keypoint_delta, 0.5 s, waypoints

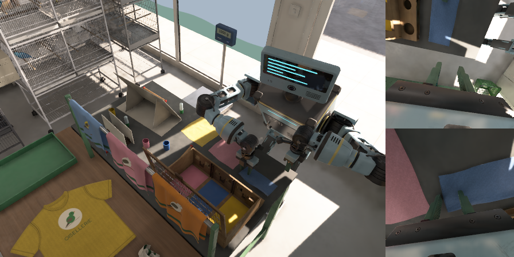R 290 1224 880, 4 100 -4, 68 -6 -73, 40. L 465 1058 783, 0 100 -1, 71 0 70, 39. Base. Camera 1242, 0 72 70, 100 0 0

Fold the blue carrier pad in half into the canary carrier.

R500507500501500501500500500 L500500500500501500500501500
